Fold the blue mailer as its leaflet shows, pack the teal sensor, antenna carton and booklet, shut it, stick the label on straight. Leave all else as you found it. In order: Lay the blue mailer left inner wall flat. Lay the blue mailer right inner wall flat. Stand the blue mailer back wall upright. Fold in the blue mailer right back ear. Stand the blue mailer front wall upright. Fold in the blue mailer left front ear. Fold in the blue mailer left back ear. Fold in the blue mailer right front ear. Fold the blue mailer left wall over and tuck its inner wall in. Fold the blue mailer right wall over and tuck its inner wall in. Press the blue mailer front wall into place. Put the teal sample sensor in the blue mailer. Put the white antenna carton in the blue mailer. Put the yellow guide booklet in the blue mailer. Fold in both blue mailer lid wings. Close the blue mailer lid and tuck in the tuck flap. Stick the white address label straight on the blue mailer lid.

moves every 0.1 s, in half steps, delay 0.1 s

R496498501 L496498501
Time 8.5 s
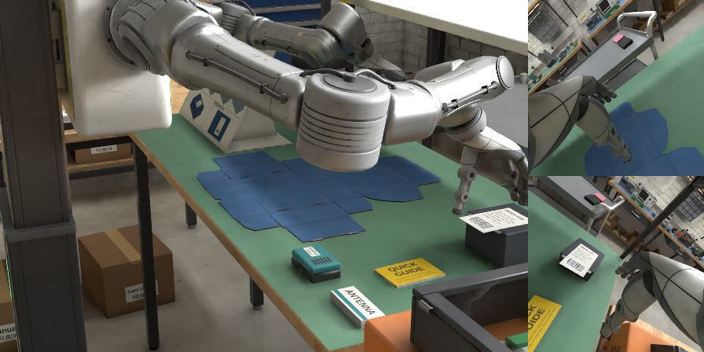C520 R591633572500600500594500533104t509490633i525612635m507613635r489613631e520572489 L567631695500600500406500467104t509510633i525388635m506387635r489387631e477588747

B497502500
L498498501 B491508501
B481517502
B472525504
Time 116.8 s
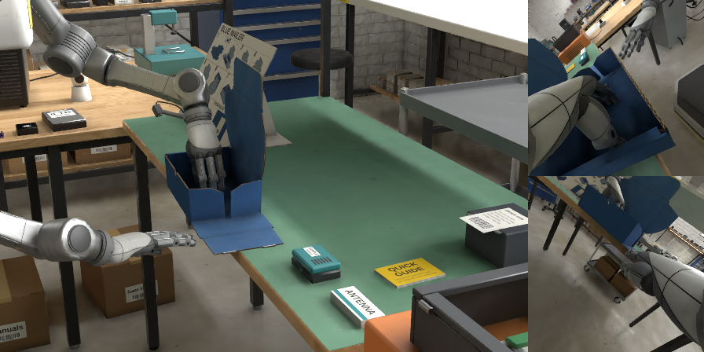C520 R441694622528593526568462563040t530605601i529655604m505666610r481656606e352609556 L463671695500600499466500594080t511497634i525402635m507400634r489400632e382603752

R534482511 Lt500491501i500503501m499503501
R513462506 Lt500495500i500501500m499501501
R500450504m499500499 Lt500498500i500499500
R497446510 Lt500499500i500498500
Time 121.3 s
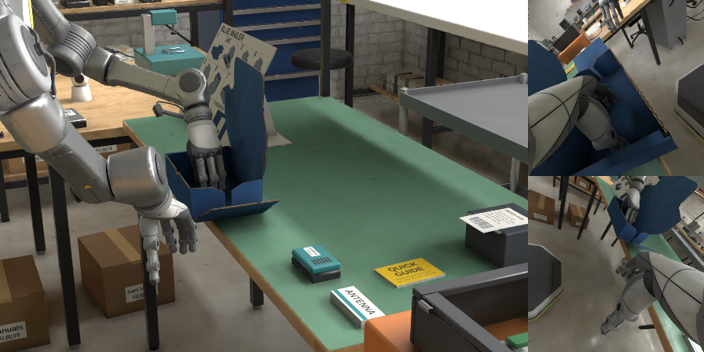C520 R453663581500600500530500596104t509491633i525613635m506615635r489616631e418556498 L463671695500600499466501594078t511498634i525402636m506404635r489400632e381603752

R510496503503504501500t500501501i500497501m500495500r500494500
R534490511510510505500t500506502m500498500r500496500
R555486516516518509500t500503501i500499500r500499500
R563484519519522512500t500503500i500498500m500497500r500498500
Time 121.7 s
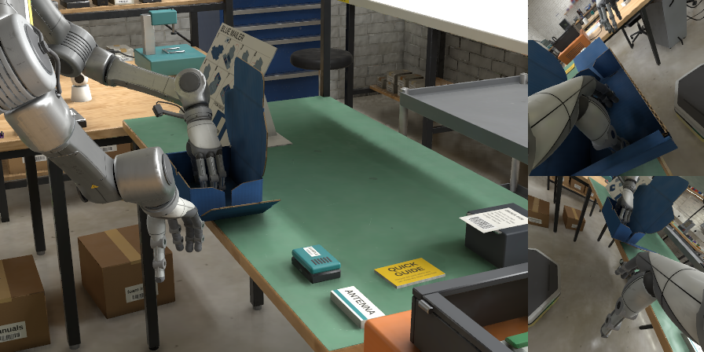C520 R460661583497600506536495593100t509494634i525610636m506611635r489611631e421556499 L463671695500600499466501594078t511498634i525402636m506404635r489400632e381603752

R561486520519522512500i500497500m500495500r500495500
R556488519519522510500t500502499i500495500m500495500
R551488522519524510500t501503500i500495500m500495500r500495500
R547488523521524511500t501505500i500496500m500495500r500495500
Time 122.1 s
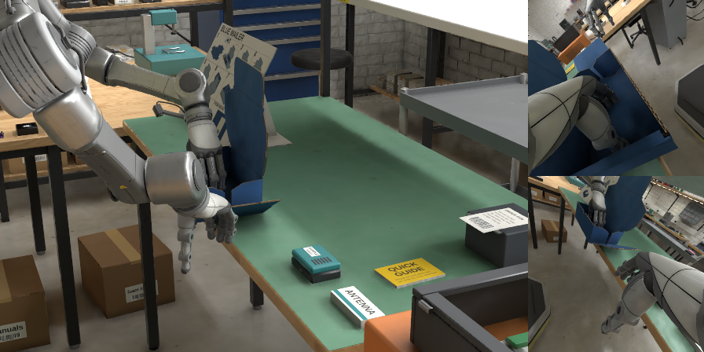C520 R471659588490597521552487585093t510496634i525605636m506606635r489606631e427557501 L463671695500600499466501594078t511498634i525402636m506404635r489400632e381603752

R545490524521524511500t501505500i500496500m500495500r500495500
R541494523521524511500t501505500i500496500m500495500r500495500
R538494522519524510500t501505500i500496500m500495500r500495500
R534494523519524510500t501505500i500496500m500495500r500496500
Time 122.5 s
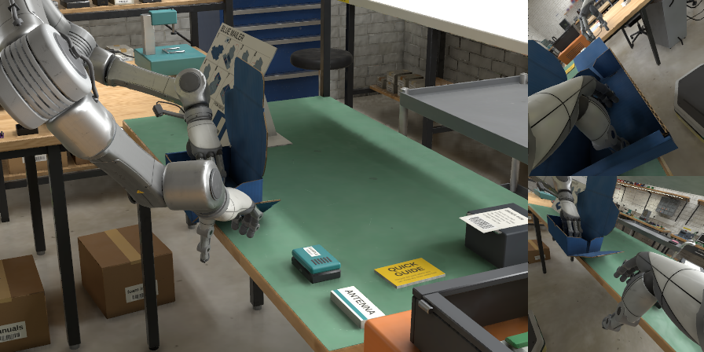C520 R479657593487593536565481574082t511502634i525600636m506600635r489600631e428561503 L463671695500600499466501594078t511498634i525402636m506404635r489400632e381603752

R531496525521524511500t501505500i500496500m500495500r500495500
R526498524521524511500t501504500i500496500m500495500r500496500
R524498523519524510500t501505500i500496500m500495500r500495500
R517498523519524510500i500496500m500496500r500496500
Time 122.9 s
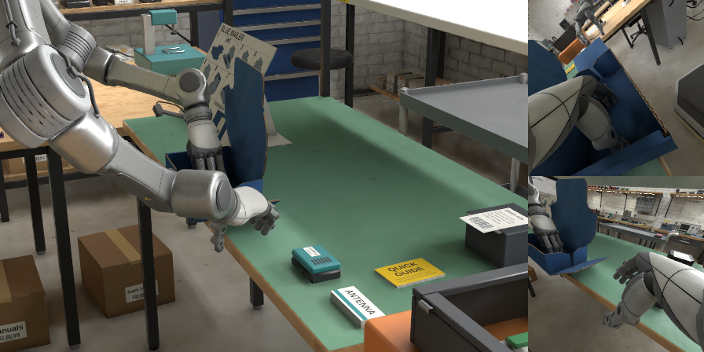C520 R486657598487585551578477558071t512507634i525596636m506594635r489595631e427568505 L463671695500600499466501594078t511498634i525402636m506404635r489400632e381603752

R514500525521524509500t501505500i500496500m500495500r500495500
R512502526521524509500t501504500i500495500r500496500
R508502527519522512500t501505500i500495500m500495500r500495500
R503502525519522512500t501504500i500495500m500496500r500496500
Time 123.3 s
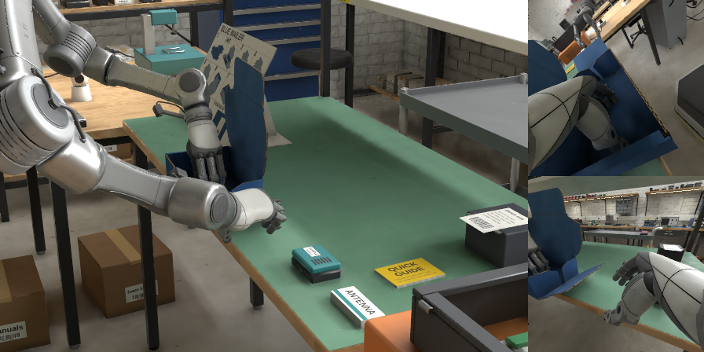C520 R489656604490576565588477541061t512513634i525590636m506589635r489589631e420578509 L463671695500600499466501594078t511498634i525402636m506404635r489400632e381603752

R500502523519522510500t501504500i500495500m500495500r500495500
R496502525518522508500t501504500i500495500m500496500
R493512528514518508500t500505500m500498500
R488534537508510504500t500499500i500499500
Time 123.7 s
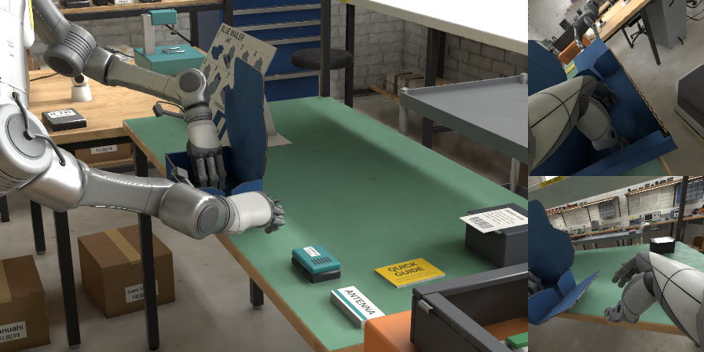C520 R489657610495565576595480523049t513518634i524584636m506583635r489584631e408591516 L463671695500600499466501594078t511497634i525402636m506404635r489400632e381603752

R486544537503504501500t500500501i500499500
R492528524
Rt500501500m500499500
hold
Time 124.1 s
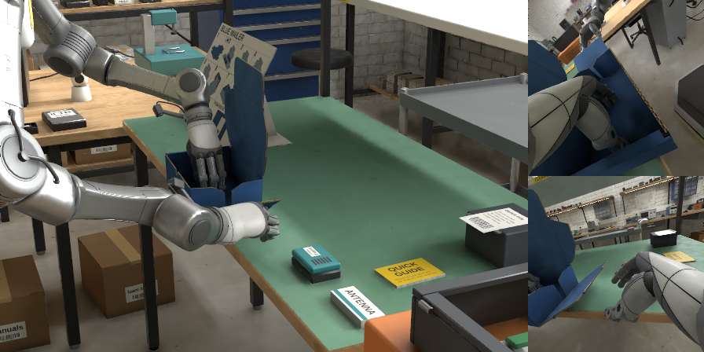C520 R488663615496564577596480521048t513519634i524583636m506583635r489584631e406597521 L463671695500600499466501594078t511497634i525402636m506404635r489400632e381603752

hold
hold
R498512522
R495520544500498500500
R490514559
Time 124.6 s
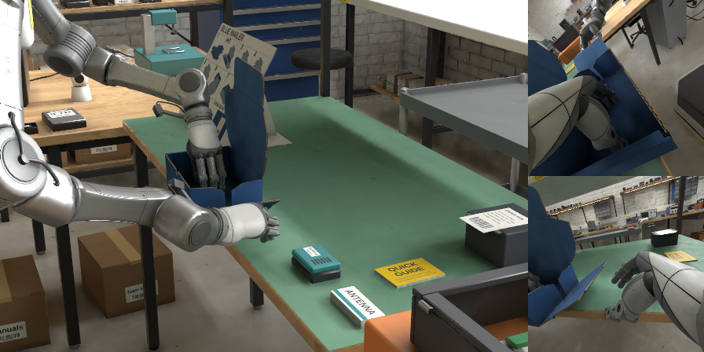C520 R487665619496564577596480522048t513519634i524583636m506582635r489584631e406600525 L463671695500600499466501594078t511497634i525402636m506404635r489400632e381603752

R484498559
R482472554
R483452547
R483452551
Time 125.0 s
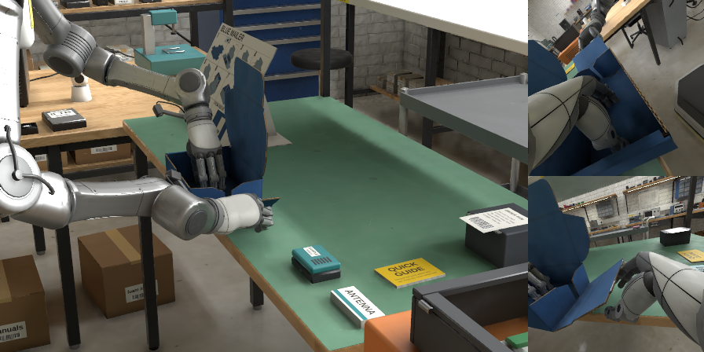C520 R484661630496564577596480522048t513519634i524583636m506582635r489584631e398607533 L463671695500600499466501594078t511497634i525402636m506404635r489400632e381603752

R478468562
R477486569
R477502570i501500500
R479510563
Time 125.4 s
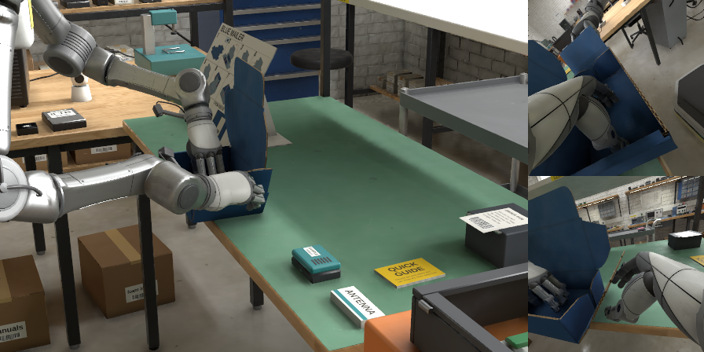C520 R480658643496564577596480522048t513519634i524583636m506582635r489584631e391614545 L463671695500600499466501594078t511497634i525402636m506404635r489400632e381603752

R482510554501502502500
R481516546500504506500
R486516542502504506500i499500500m500501500
R489504528504502494500
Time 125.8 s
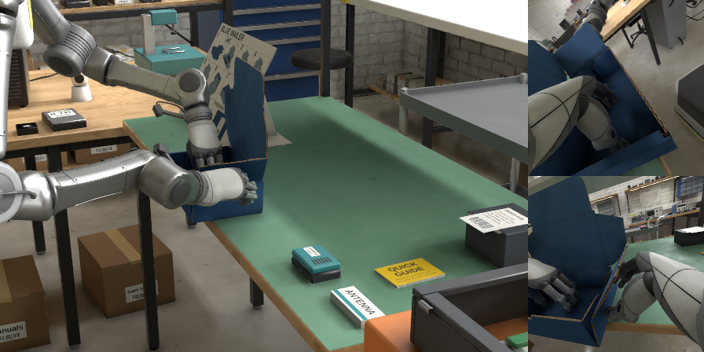C520 R477659652497563578597482519048t513519634i525583635m506582635r489584631e386619556 L463671695500600499466501594078t511498634i525402636m506404635r489400632e381603752

R489498515506500483500t500499500
R487490505513498472500
R486484503518494461500i500501500m500501500r500501500
R489482504518488457500t500499500
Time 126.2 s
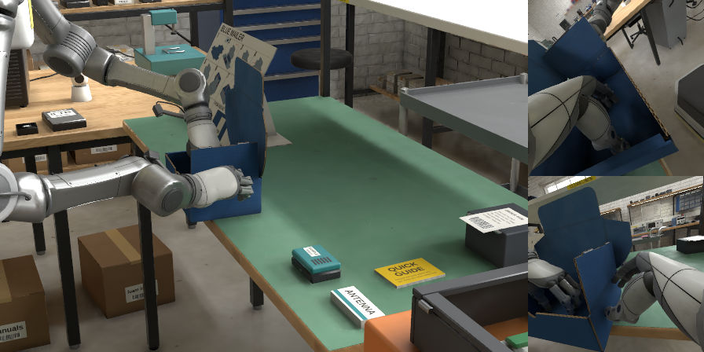C520 R476658653506557582591463518049t513518634i524583635m506583635r489584631e385618553 L463671695500600499466501594079t510499634i525402636m506405635r489400632e381603752

R489482506515482456500t500499500i501502500m500501500r500502500
R489486506513474455500
R489486506510468452500t500499500i502502500m500502500
R489488506508464452500r500501500
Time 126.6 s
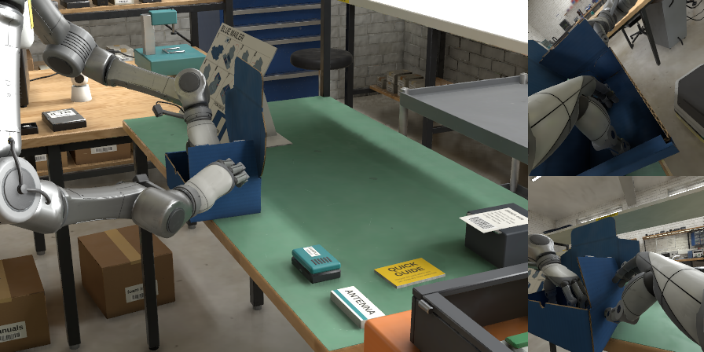C520 R474654654509547588571434527054t513515634i524586635m506585635r489585631e402613543 L463671695500600499466501594079t510499634i525402636m506405635r489400632e381603752

R487490505506464453500t500499500i502502500r500501500
R487490505503464456500i501501501
R488492507496462461500t500500501
R492492512480462469500
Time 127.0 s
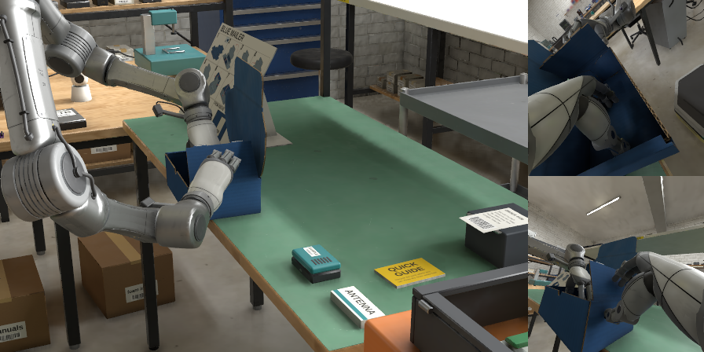C520 R471652655503543590543418537056t513514634i525588636m506586635r489586631e417610541 L463671695500600499466501594079t510499634i525402636m506405635r489400632e381603752

R493494515466462477500t500501500i501498500
R494496517456464480500t500505500i500498500m500499500
R494498517454466481500t501511498i499495499m500497499
R491500516455468483500t501514498i499494499m500496499r500495500
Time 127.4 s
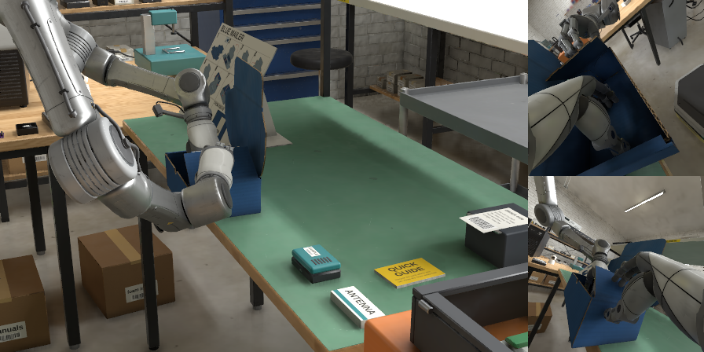C520 R469652658490564576516425565055t513516634i526587636m506586635r489586631e436600538 L463671695500600499466501594079t510499634i525402636m506405635r489400632e381603752

R491502516453468483500t500506499i499498499m501498500
R491504516455470483500t500506500i500498500m501497501r500494500
R491508516458474484500t500505500r500496500
R490512514460478485500t500503500i500500501
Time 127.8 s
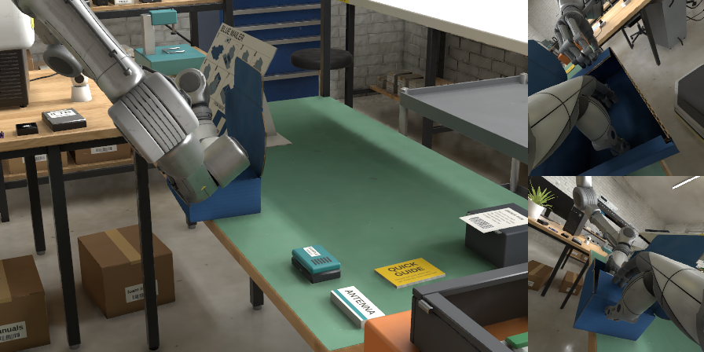C520 R468654660487586550492449586047t514520634i524583635m506583635r489581631e458585540 L463671695500600499466501594079t510499634i525402636m506405635r489400632e381603752

R492514512463484488500t500502500i500501500m500499500
R497514510471494492500t500501500i500502500m500501500r500502500
R500514506477502496500t500499500i500501500r500504500
R498514494482500496500t500498500i500501500m500502500r500506500
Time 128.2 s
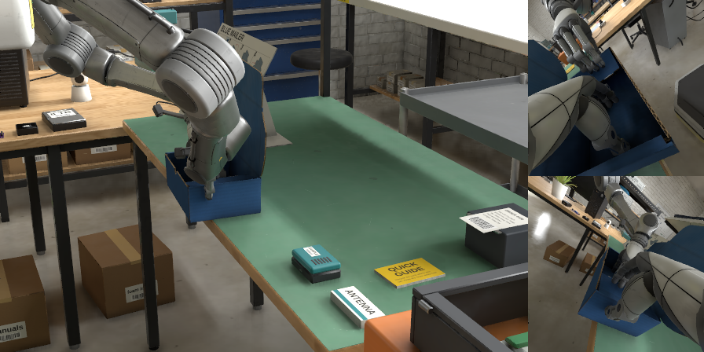C520 R467657661492596528482471594047t513520634i525584635m507583635r489580631e475572550 L463671695500600499466501594079t510499634i525402636m506405635r489400632e381603752

R497516482485492495500t500499500i500499500m500500501r500503500
R496512491487484494500
R495508504487482494500m500499500r500499500
R498504511489486493500t500505500i500498500m500499499r500496500
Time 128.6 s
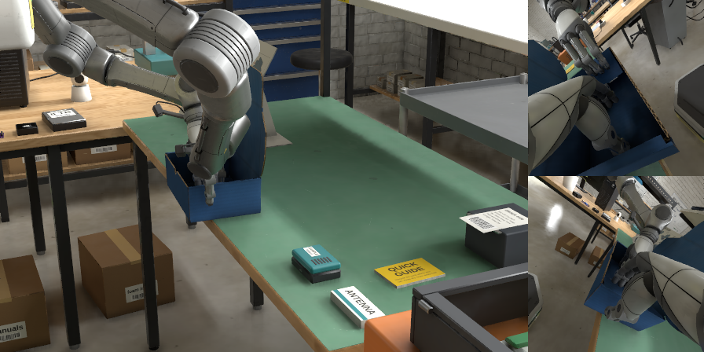C520 R467660659495598517473482595049t513518634i525583635m506585636r489584631e483564559 L463671695500600499466501594079t510499634i525402636m506404635r489400632e381603752

R499502509492492496500t500501500i500499500m500497499r500499500
R500500504496496500500m500497500
Rm500497500r500502500
Rm500497500
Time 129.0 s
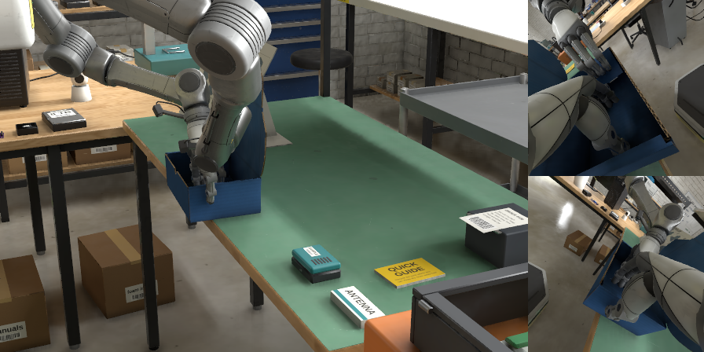C520 R467660660496599513469486594047t514520634i525583635m506584635r489583631e486561564 L463671695500600499466501594079t511499634i525402636m506404635r489400632e381603752

Rt500499500
Rt500501500m500499500r500498500
R499504498497500499500t500505500i500497500m500499500r500495500
R499510498492500496500t500508499i500496500m500498500r500495500
R499512498490500497500t500507499
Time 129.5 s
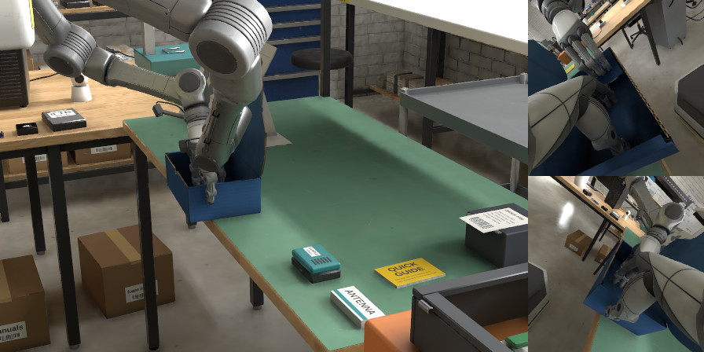C520 R467661660496599512469487594044t514522634i525582635m506583635r489580631e486560564 L463671695500600499466501594079t511499634i525402636m506404635r489400632e381603752

R499510498490500497500t500506499i500496500m500497500r500497500
R500510496490500497500t500505500i500496500m500497500r500497500
R499510498490500497500t500504500i500496500
R499510498490500495500t500504500i500496500m500497500r500497500
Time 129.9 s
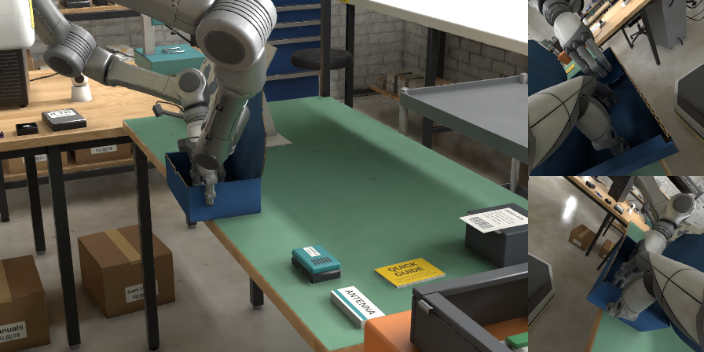C520 R467663659498600506469494595035t515527634i525578635m506580635r489576631e488558568 L463671695500600499466501594079t511499634i525402636m506404635r489400632e381603752

R500508496490500495500t500504499i500496499m500497499r500497500
R500506496t499504499i500496499r500497500
R500504496t499504499i500496499m500497499r500497500
R500504496t499503500r500499500
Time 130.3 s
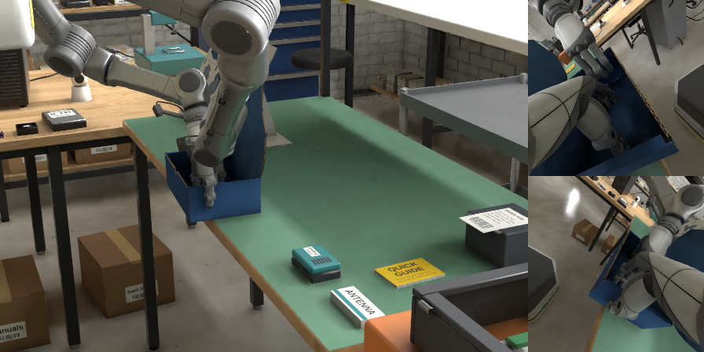C520 R468664659500600500469500595029t515530633i525575635m506577634r489573631e490555573 L463671695500600499466501594079t511499634i525402636m506404635r489400632e381603752

R500502496t499504499i499496499m500498500r500499500
R500502496t499504499i499495499r500498500
R500500494t499506498i499494499m500498500
R502500493t498506499m500498500r500497499
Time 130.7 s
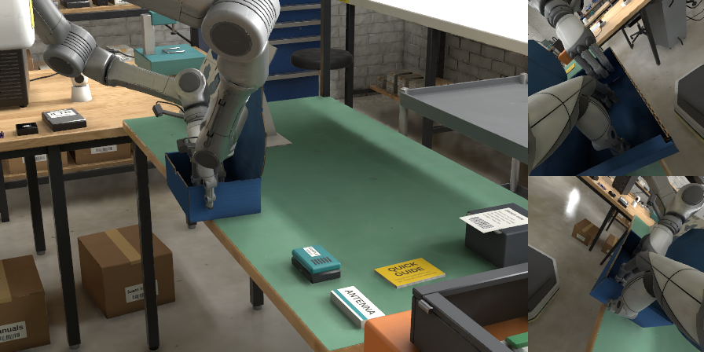C520 R468665658500600500469500595025t516533633i524573634m506575634r489572631e490556573 L463671695500600499466501594079t511499634i525402636m506404635r489400632e381603752

R502500493t498506499i500494499m500498500r500497499
R502500493t498506499i500493499m500497500r500496499
R503500490t497506498i500491498m500496499
Rt497508498i499490498m500495499
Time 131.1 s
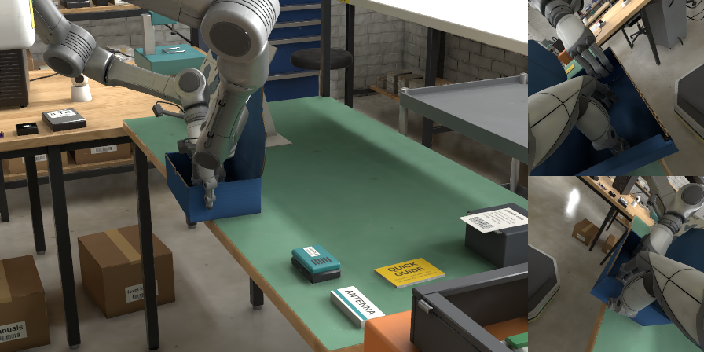C520 R468665657500600500469500595020t516536632i525573635m506573635r489571631e489556572 L463671695500600499466501594079t511498634i525401636m506403635r489400632e381603752

R502502493t497509498i499489498m500495499r500496499
Rt497510497m500495499r500496499
Rt497512496i499488497m500494498
Rt497513495i499487496m500493498r500495499
Rt497514495i499486496
Rt497515495
Rt497516495i498485496r500495498
R500502494500500500500t497517494m499493498
R500500494505500502500t497518493i498485495r500494498
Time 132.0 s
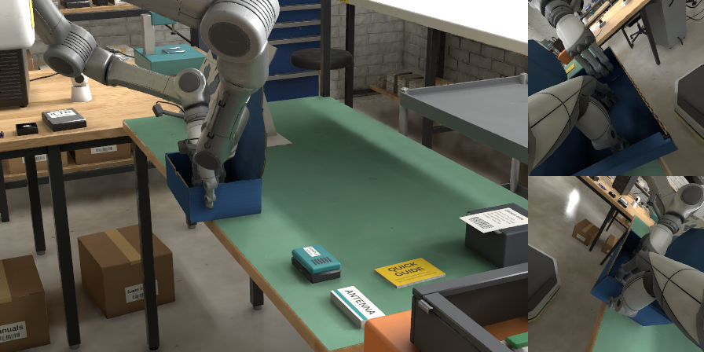C520 R468665657500600501469499595018t516537633i525571635m507571635r489570631e489556571 L463671695500600499466501594079t511497634i525401636m506402635r489400632e381603752

R502500493513500506500t497519493i498484495m500492497r500495498
R501498491522500507500t497521492i498483494m500491497
R501494491526500507500t497522492i498482494
R501492491529500508500t497523491m500491497
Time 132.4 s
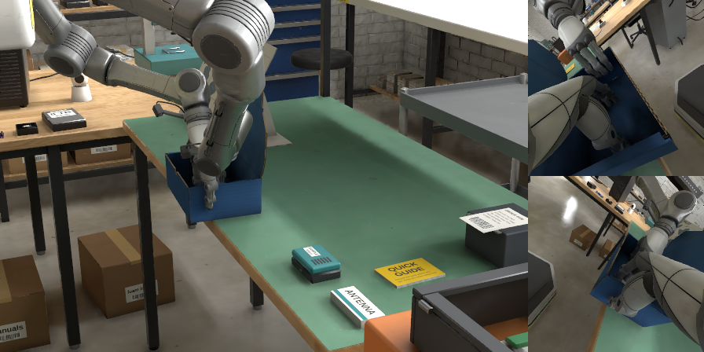C520 R468665657497600509468490594017t517537633i525570635m507570635r489569631e486561564 L463671695500600499466501594079t511497634i525401636m506402635r489400632e381603752

R501490491529500508500t497524490i498481493m500490496
R502490493529502508500t497526489
R502490493527502509500t497527489i498481493m499490496
R500492496519500506500t497528488
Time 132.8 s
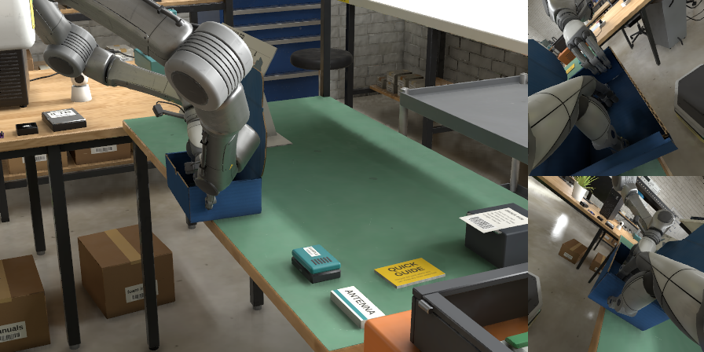C520 R468664656490595530470469590015t517537633i524568635m507569635r489569630e474573550 L463671695500600499466501594079t511496634i525401636m507402635r489400632e381603752

Rt497528488i498481493
R500492500t496527488m500490496r500495499
Rt496528488
Rt496528488
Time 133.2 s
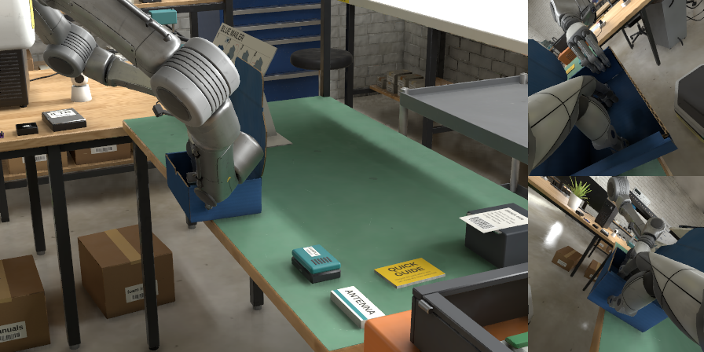C520 R469663655488593535470463588012t517538633i524566635m507566634r489567630e472574549 L463671695500600499466501594079t511496634i525401636m507402635r489400632e381603752

Rt496528488r500496499
Rt496529488
Rt495529487 L496512501503500501500
Rt495529487r500496499
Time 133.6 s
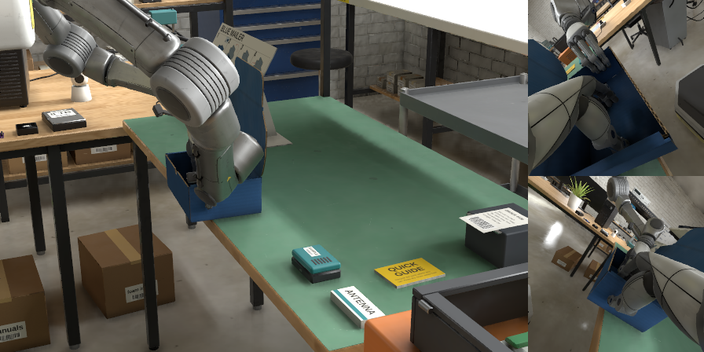C520 R469663655488593535470463588010t517539633i524565634m507565634r489566630e472574549 L463671695500600499466501594079t511496634i525401636m507402635r489400632e381603752

Rt495529487i498484494m499492496
Rt495529487
R497498503490500497500t494529487
R495504508471500492500t494529487r500496499
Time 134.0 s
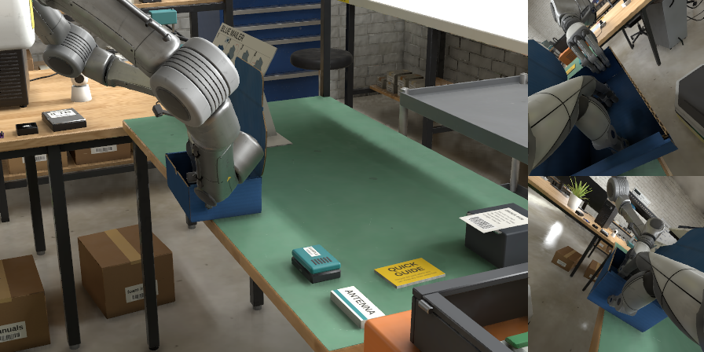C520 R469663655488593535470463588010t517539633i524564634m507565634r489566630e472574549 L463671695501600499466501594079t511497634i525401636m506402635r489400632e381603752

R497506510462502489500t494529487m500492497
R500504506471502490500t494530487
R501502502492500496500t494530486i499486495m500494498
R501498497517500504500t494530486
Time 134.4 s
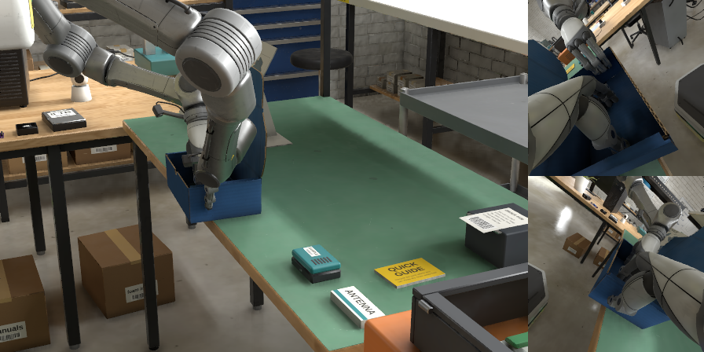C520 R468664656495599516469483594009t517538633i524563634m507563633r489564630e482565558 L463671695500600499466501594079t511497634i525401636m506402635r489400632e381603752

R502494493532500511500t493531486
R501490491539500513500t493531486 L496510501
R502488493538500511500t493531486i498486495m499493498r500497499
R500490496531502510500t492529487m499493498 Li500499500
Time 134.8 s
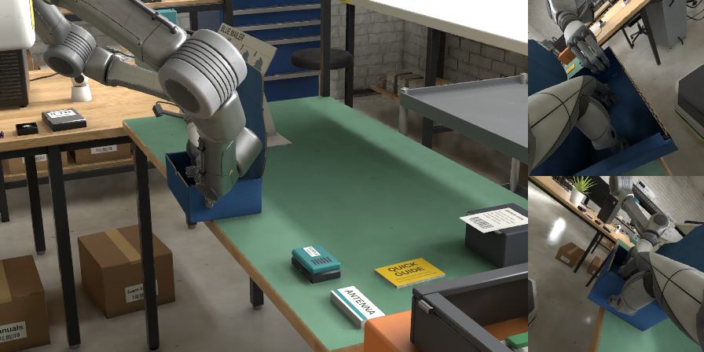C520 R469663655488592536471462588005t517541633i525562634m507562633r489564630e471576548 L463671695500600499466501594078t511497634i525402636m506403635r489400632e381603752

R499492498521502505500t492529487i498486495m499493497 Lt500501500i500498500
Rt492529486
Rt492529487 Lm500497501
Rt491529487 Lt500502499
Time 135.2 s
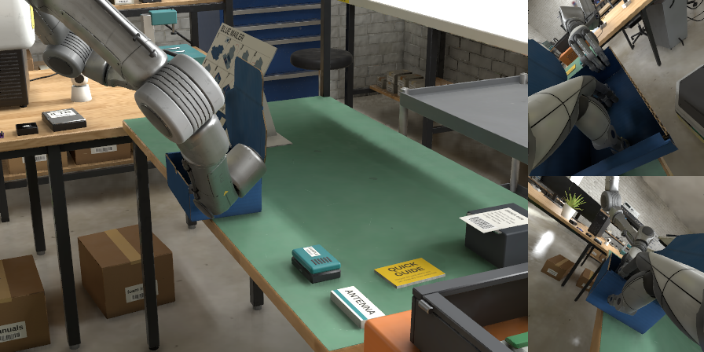C520 R469663655485588546473452583006t517540633i525562635m506562634r489564631e467580546 L463671695501600498466502594079t511496634i525401636m506402635r489400632e381603752

Rt491529487i498486494 Lm500496501
Rt491528488i498487495
Rt491528488m500494497 Li500498500
R496496501496498500500t491528487i498488495 Lm500496502
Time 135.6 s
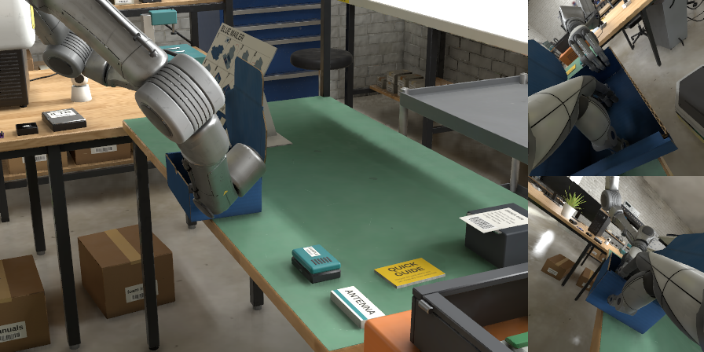C520 R469663655486588546473452583006t517539633i525562634m506562634r489564630e467580546 L463671695501600498466502594080t511498633i525401636m506402635r489400632e381603752

R496502506474498493500t491528487
R495506510456500486500t491529487 Lt500500501m500495502
R494508513447500484500t492530487i498487495m500493497 Li500501500
R496510512449500483500t492530486m500494497 Lm500493502
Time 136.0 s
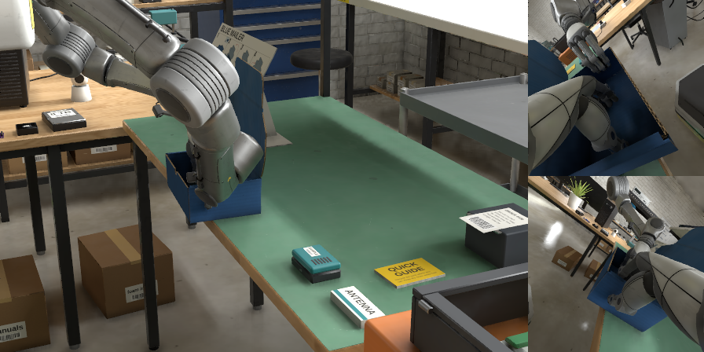C520 R468664656491596526470473591005t517540633i525561634m506561633r489563630e479568555 L463671695501600499466501594082t511499634i525399636m507403635r489400632e381603752

R495514510454500485500t492530486 Lm500493501
R498518507463500488500t492530487i498489496r500499500 Lt500499500m500492501
R500520504473500491500t504532486i497486494 Lt500499500m500492501
R499522503480500492500t504531486 Lm500492501
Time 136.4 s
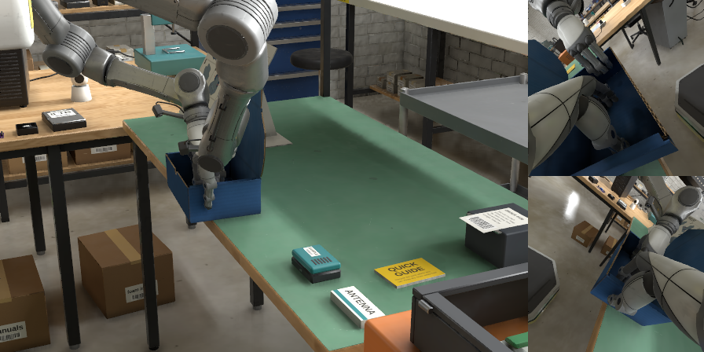C520 R468665656500600500469500595004t517540633i525560634m507560632r489561629e490555572 L463671695501600499466501594081t511498634i525400636m507402635r489400632e381603752

R499522503483500494500t504532486 Lm500492501
R501522502486500497500t504532485i499486494 Lm500491501
R502520499490500497500t504532485r500499500
Rt504532485
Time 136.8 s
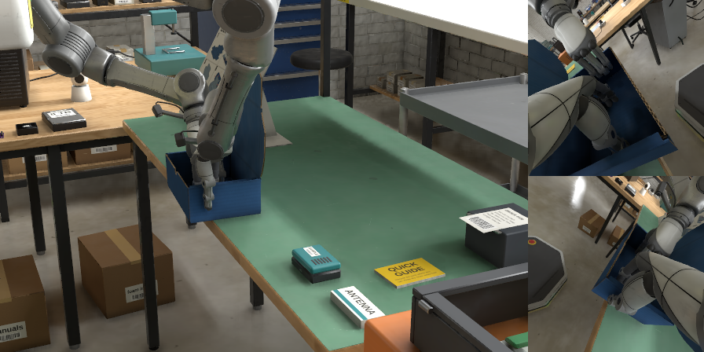C520 R468665656504599489469512594003t517539633i523559633m507559632r489561629e493548584 L463671695501600499466501594081t511498634i525400636m507402635r489400632e381603752

Rt504533485 Lm500491501
Rt504533485 Lm500491501
Rt504532485m500496499 Lm500490501
Rt504532486
Rt502518494i499493498m500498500
Rt500502500i500499500m499500500
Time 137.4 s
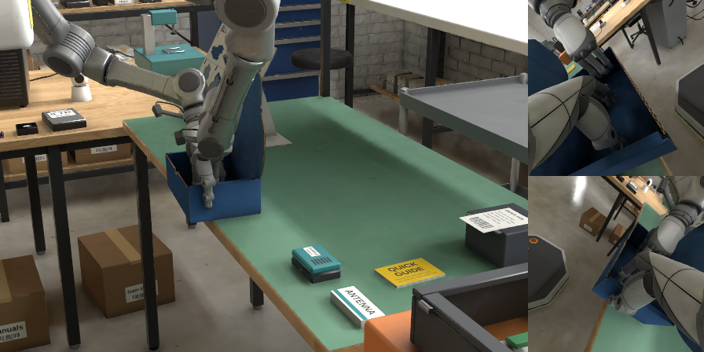C520 R468665657504599487469514594003t517539633i524559633m507559632r489560630e493547586 L463671695501600499466501594081t511497634i525400636m507401635r489400632e381603752

Rt500499500i500501500m500501500r500501500 Lt500500499
Lm500491501
R501506497t500500499i500501500m500501500r500502500
Ri500501500m500502500r500502500
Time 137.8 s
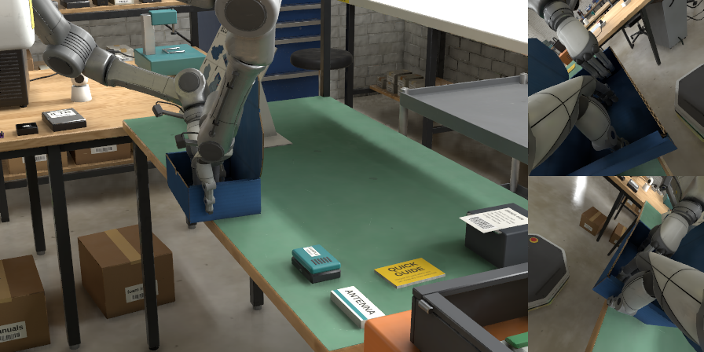C520 R468668657504599487469514594007t516536634i524560633m507560632r489561629e493549586 L463671695501600499466501594081t511497633i525400636m507399635r489400632e381603752

Rt500497499i500505500m500505500r500505500
Rt499491500i500512501m500511502r500510501
Rt498489500i501516501m500512502r500511501 Lt500501501
Rt499493501i501510502m500508503r500508501 Lm499493501
